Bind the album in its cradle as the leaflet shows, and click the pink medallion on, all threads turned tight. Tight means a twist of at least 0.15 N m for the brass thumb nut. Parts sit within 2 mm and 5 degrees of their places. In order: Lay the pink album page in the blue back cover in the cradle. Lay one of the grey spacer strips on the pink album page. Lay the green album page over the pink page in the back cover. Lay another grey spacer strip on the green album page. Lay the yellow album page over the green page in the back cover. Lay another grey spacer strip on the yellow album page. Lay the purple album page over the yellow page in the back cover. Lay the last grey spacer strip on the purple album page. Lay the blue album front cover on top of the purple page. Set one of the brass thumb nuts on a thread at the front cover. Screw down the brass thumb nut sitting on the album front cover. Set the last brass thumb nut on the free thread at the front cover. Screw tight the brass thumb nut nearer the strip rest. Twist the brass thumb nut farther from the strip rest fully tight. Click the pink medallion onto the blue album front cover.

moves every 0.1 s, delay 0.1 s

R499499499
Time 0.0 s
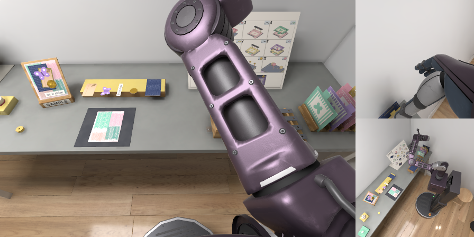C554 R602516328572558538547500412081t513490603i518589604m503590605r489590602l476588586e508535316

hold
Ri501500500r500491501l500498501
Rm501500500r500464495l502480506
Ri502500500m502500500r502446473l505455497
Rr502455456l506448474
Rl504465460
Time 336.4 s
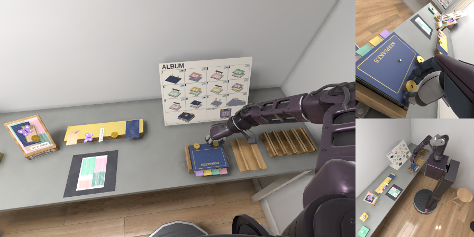C554 R539661335499600501401500487021t513522605i520556605m505556605r492534555l482533550e585566303

R498499498499489500500t500499500i500495500m500497500
R499500498500509500500t500515496i499494498m500494497r500500499l500500499
R499500498500521500500t502529489i498489496m500489495r500500497l500500498
R499500498500526500500t504539481i497485493m500485492l501500498
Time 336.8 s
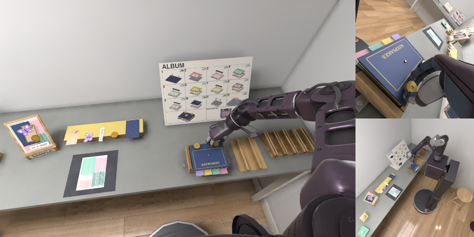C554 R540661334500600501403500477017t513523605i520552605m505554605r492534555l482533550e583567305

R498500499500527500500t505536482m499483492l501500498
R498499499500527500500t507535482i497484493m498480490r500500498l501500498
R498499499500527500500i498485494r500500498
R498499500500527500500t512535482r500500498l500500498
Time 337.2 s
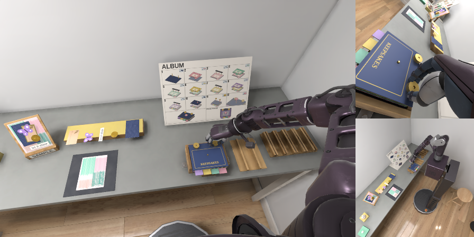C554 R539661334500600501401500516014t507526604i519550604m509555605r492534552l483533547e588566302

R499500500500526500500i498488495r500500498l500500498
R499499500500526500500t515532484i497491496m494481490r500500498
R499499500500527500500t518530486i498493497m494482491r500500498l500500498
R499499501500528500500t520527488i498494498m495482492r500501498
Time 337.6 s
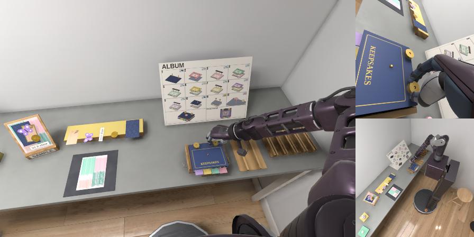C554 R539661334500600500414499551013t502527603i519548603m508557606r492534549l482533545e590564300

R499500501500525500500t522527488m499480491l500501498
R499500501500516499500t522528488
Rt522528488i498493497r499501499
hold
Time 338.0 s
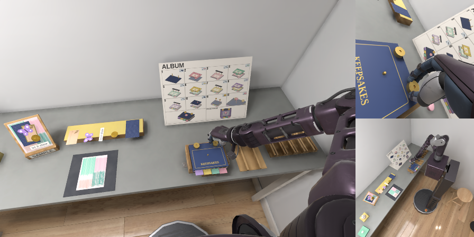C554 R539661335500600500432500573014t505526603i521549604m508556606r492535548l482534543e591564300

Rt520527488l500501500
Rt514520493i498494498m497485494
Rt505507498i499498499m498495498
Rt499499500i500501500m500501500l500499500
Rt500497500i500504500m501503500
Rt501495500i500506500m502505500
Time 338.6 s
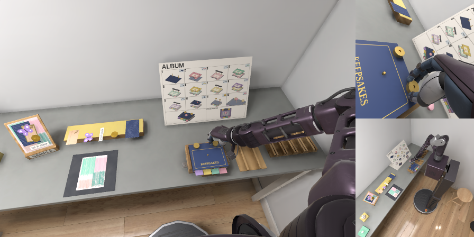C554 R539661334500600500432500573015t505525603i522549604m507557606r491536547l482535543e590564300

Rt505493501i500510501m500506500r501499504l500500501
Rt507494501i498509501m498503500r500499503l501499505
Rt506497501i498505501m498499500r500500504
R499499499500497500500t504500500r500499504l501500503
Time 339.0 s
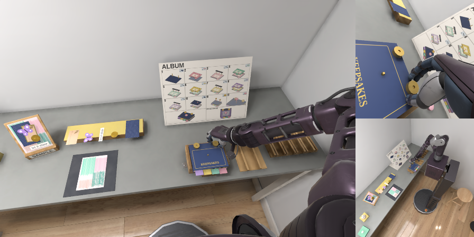C554 R539661335500600500432500573030t508518604i522558605m507563606r492535550l481534544e590564300

R499498499500479500500m499497499r500499504l500500501
R500498500500459500500t501501500l500500501
R501499500500449500500m499499500r500500502
R502499500500447500500l500500501
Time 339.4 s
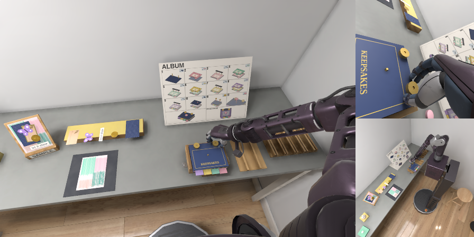C554 R539661335500600500414500551029t512518604i520560605m506560605r492534554l482533548e590563300

R500499499500447500500l500500501
R499499498500450500500
R499499498499468500500l501500501e485509509
hold
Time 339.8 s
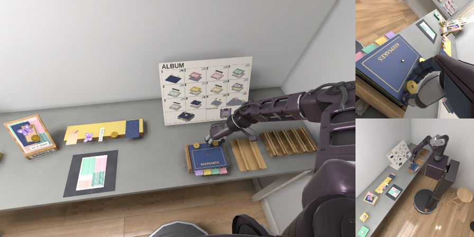C554 R539661335500600501402500478029t512519604i520560605m505560606r492534555l482533549e583567305

hold
hold
hold
hold
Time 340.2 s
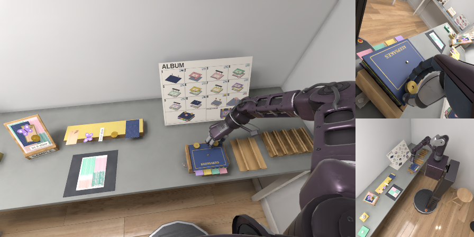C554 R540660335499600500405500468029t512519604i520560605m505560606r492534555l482533550e582568306

Rt500505500i500495500m500494500
R499500499
R500500499t500505500i500495500m500494500
R500500499500502499500t500499500i500495500m500499499
R500501499500511499500t500501500m500498499
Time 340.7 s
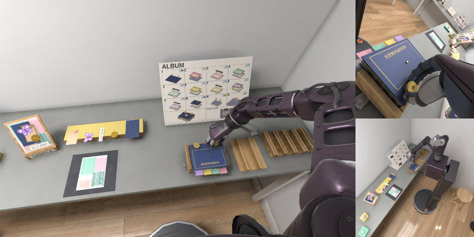C554 R540660335500600500405500468021t512522605i520555605m505556606r492534555l482533550e582568306

R499501499500520500500t501514496i499494498m500491496r500500499
R499500499500525500500t503528489i498488495m500485494r500500497l500500498
R499500499500527500500t505537482i497483493m499481491
R499500499501527500500t505531486i497486494m499482492
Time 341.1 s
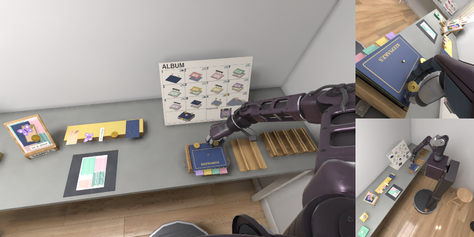C554 R540661335500600500400500491017t512524604i520552605m505555605r492534554l482533549e585567303

R499499500501527500500t504524491i498490497m499485494r500500498l501500498
R499499501501526500500t505526489i498490496m500482492r500500498
R499500501500527500500t507530486i498488495m499480490r500500498l501500498
R499500501500527500500t509533483i498488495m498478489r500500498l500500498
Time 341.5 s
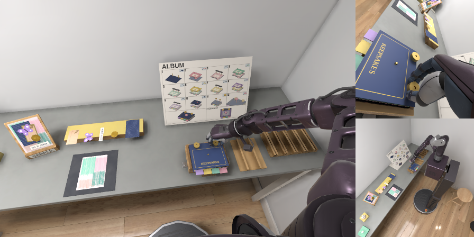C554 R539661334500600500404500529014t509526604i519549604m506555606r492534552l483533547e590565300

R499499501500527500500t511533483r500500498
R498499501500527500500t513532484i498490496r500500498l500500498
R498500501500525500500t515531486i499492497r500501498l500501498
R499500501500516499500t518528487i499495498m495480491e502503497
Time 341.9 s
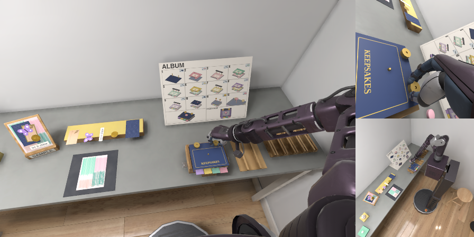C554 R539661334500600500422500563012t503527603i519546603m509556606r492534549l482533545e590563300

R500500500500507499500t520526489i499497499m495481491
Rt521524490i499499499m495482491r500501499l500501500
R500500501t520522491i499499499m496482492
Rt515521491i499497498m497483492
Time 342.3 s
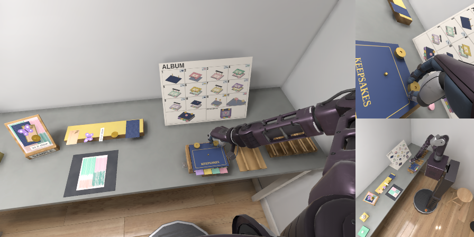C554 R539661334500600500432500573014t509526604i519548604m507556606r492535548l482534543e591564299

Rt495511495i499494498m498487495r499501499
Rt494508496i499492497m499489495
Rt495510495i499490496m499488494l500500499
Rt496512495i499488496m499485494
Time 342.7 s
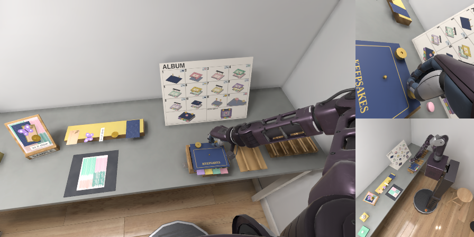C554 R539661334500600500432500574000t520542598i519548604m505550604r491536547l482535543e591564299

Rt496510495i499489496m499486494
Rt496509496
R503501499t496505498i498491497m500488495
R501501499t495499501i498494498m499491497
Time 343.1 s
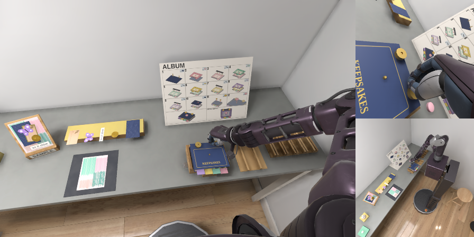C554 R539661334500600500432500574000t519543598i520548604m506549605r491536547l482535542e592564299

R500501498t494496502i499496499m498494498
R499501498t494493503i500497499m499495498
R499500498t494492504i500498500m499496499l500500501
R499500498t495491504i500499500m500497499r500500501e503504496
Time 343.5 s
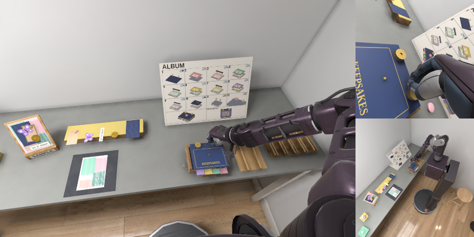C554 R538661335500600500433500574000t519541599i520548605m505549605r491536547l482535542e591564300

R500499498t495490504r500499503l501499502e504504495
R500499498t495491503l501499503
Rr500499503l501499503
Rt495491503m500499500r500499503l500500503
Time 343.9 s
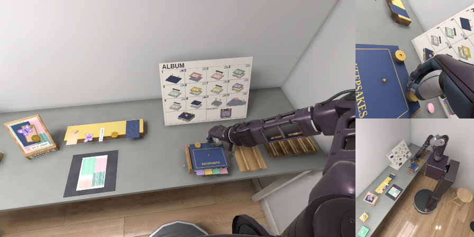C554 R537660335500600500433500574000t518540601i520549605m505548605r491535549l482534544e591565299

Rl500500502
Rt495491503r500500502l500500502
Ri500501500m500502500r500500502
R500500497
R498499497t496491503
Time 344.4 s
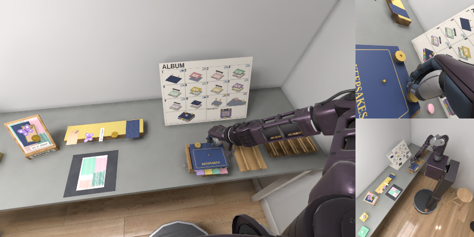C554 R537660335500600500433500574000t517539601i520549605m505547605r491534553l482534548e591565299

R497498497t495488504m500502500r500500502l500500501
R497496498t495487503m500501500
R498496499t495487503
R497494500t496491501l501500501e503500497
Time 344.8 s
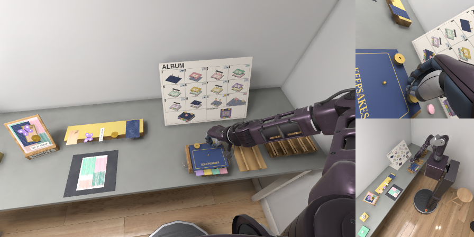C554 R536660334500600500433500574006t514531604i520550605m505550605r491534555l482534549e591564299

R498493500e505500495
R500493499t500497500i500505500m500505500e505497496
R502494499t502495499i500510500m500510500l500499501
R504495500t502497499m500509500
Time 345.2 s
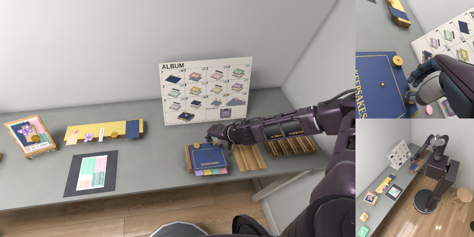C554 R535657334500600500432500574016t511522605i520550605m505551605r491534555l482533550e592564298

R504497500
R504498500
Re504503495
hold
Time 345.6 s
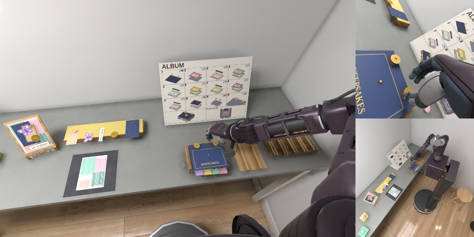C554 R537656334500600500432500574028t512519604i520559605m505560605r491534555l482533550e593562297

hold
R499500500
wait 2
Rt500497501i500504501m500501500r500499501
Rt500489502i500513502m500508502r500498510l500500502
Rt500479501i499523501m499519502r499507531l501499518
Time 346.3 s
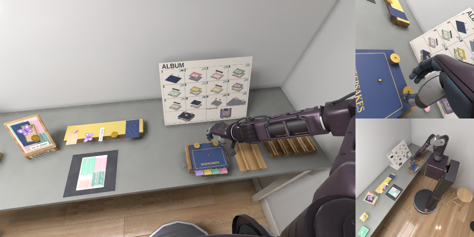C554 R538656334500600500432500574029t512519604i520560605m505560605r491534555l482533550e594563296

Rt500475498i498523498m498526500r498536545l498517537
Rt500480497i498517496m498522498r498551537l495548535
Rr499548517l493554518
Rr500525501l496537501
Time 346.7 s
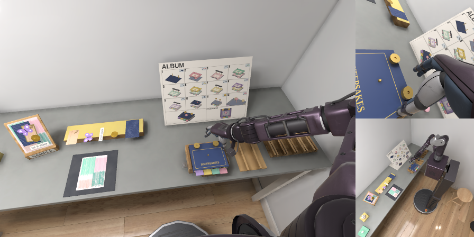C554 R538656335500600500432500574077t512495604i518584606m504584606r490561601l480547587e594563296

Rr500513498l499517494
Rr500506499
hold
Rt500502501i500501500m500498501r500499500l500501500
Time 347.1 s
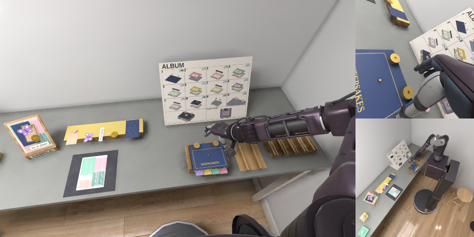C554 R538656335500600500432500574081t512490603i518586605m503589605r489589602l476586586e594563296

R500499499500496500500t500517501i500490500m500487500r500488500l500492504
R500499498500491500500
R500500498499486500500i500490499m500489499r500489500l501490505
R500500499499482501500t500510499i500491499m500488500r500489500l500487502
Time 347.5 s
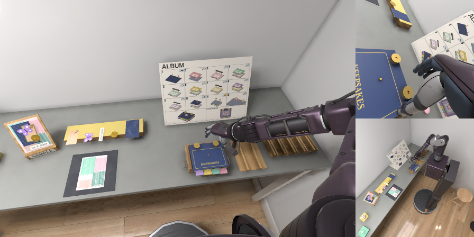C554 R538655334500600500426500568060t512504605i518576606m503578605r489579602l477579590e593561298

R501500499499481501500t500512500i500489500m500488500r500489500l500488501
R501499499498481500500t500508500i500487500m500488500r500489500l500488500
R500499498498480500500t500505500i500495500m500495500r500490500l500497500
R500500498498480500500t500503500i500495500m500495500r500495500l500497500
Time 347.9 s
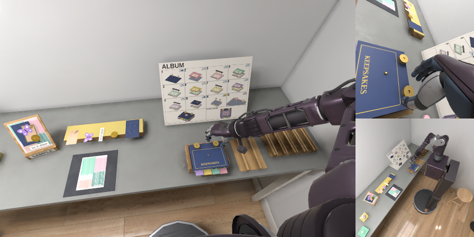C554 R538656334499600498412500548039t512514604i518565605m504566605r489568602l477566592e590558302

R501500498498481500500t501500500i500500501m500499500r500496500
R501499499498481500500t501508499i500494500m500498500
R500500498499481500500t501500500i500499500e494504504
R500500498499480501500t501513497i500492498m500496499e496508502
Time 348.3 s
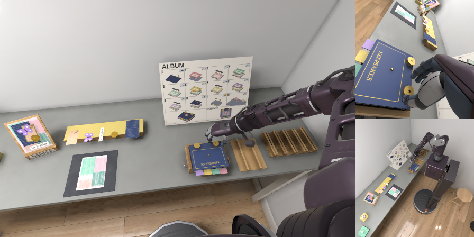C554 R539656333500600495402501522032t513517604i518562606m504562605r489562603l477563592e585556306

R500500498498480501500t500498501i500501500m500499500e497511501
R501499498498481500500e497510501
R500499498499483500500
R500499499499485500500e496509501
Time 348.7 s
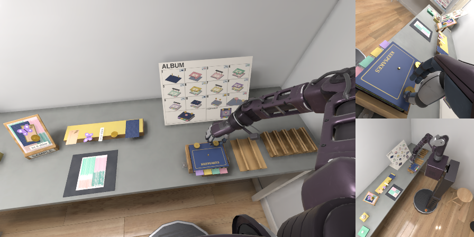C554 R539655333501600493400500493026t513521604i518559605m504560605r489561603l477563592e583559306

R500500498499490500500
hold
R499500499500499500500
hold
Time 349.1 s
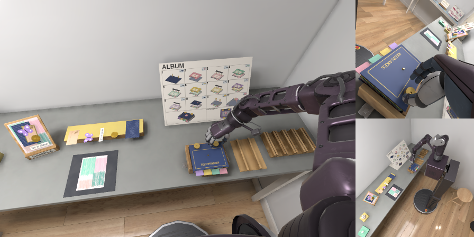C554 R540656332502600492402500478030t513518605i518560606m504561605r489561603l477563592e582562307

hold
R499502499
R499507499
R499511499e499512498
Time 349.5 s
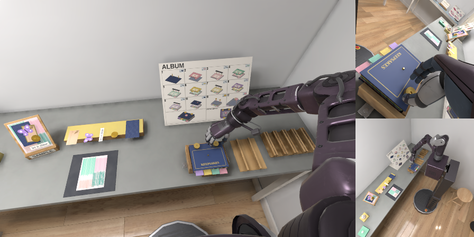C554 R540656332502600492402500478030t513518605i518560606m504561605r489561603l477563592e582563307

R499511499e499514498
R500508499e500511498
hold
hold
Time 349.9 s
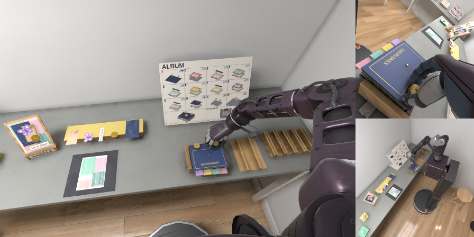C554 R540661332502600491402500478030t513518605i518560606m504561605r489561603l477563592e581567306

hold
Rt500502500i500498500m500499500r500498500l500499500
Rt500506500i500494500m500490500r500494500l500490500
hold
Rt500506500i500494500m500495500r500494500l500495500
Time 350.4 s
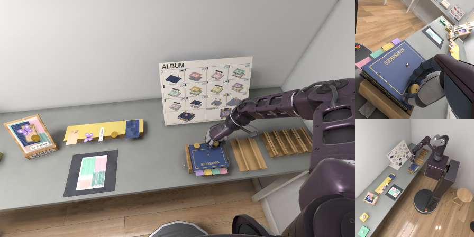C554 R540661332502600492402500478026t513520605i518558606m504559605r489559603l477561592e581567306

R499500499500502500500t500505500i500495500m500501500r500494500l500497500
R499500500500511500500t500501499i500499499m500498499r500493500l500496500e509502492
R498500499500522500500t501513496i500494498m500495499r500494500l500495500
R497500499500528500500t501519493i499491497m500493498
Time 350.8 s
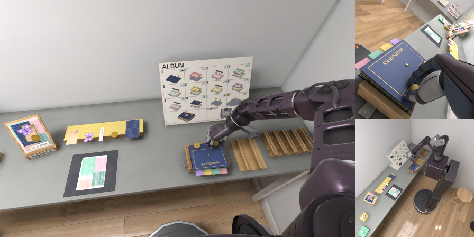C554 R540661332501600491401500484016t513525605i518552605m503555605r489552603l477553592e583568305

R497500499500527500500t501515495i500493498r500496499
R498500500500518500500t501516494i500495498m500493497r501494498
Rt500511495i500497498r501495498
Rt500513494i500494498m500492497r501494498l500498500
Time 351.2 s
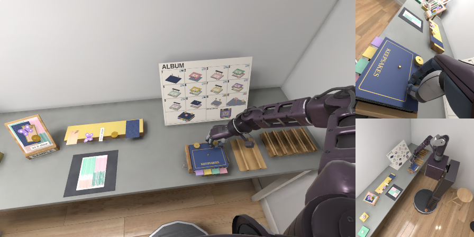C554 R539661332498600491402500518001t515536601i517545603m503553605r489550603l477549592e588567302

hold
Rr501495498
R500499499t499506497i499499499m500496498r500499499l500503500
R500499498501500499500t497491502i500508501m500503500r500506499l500507500
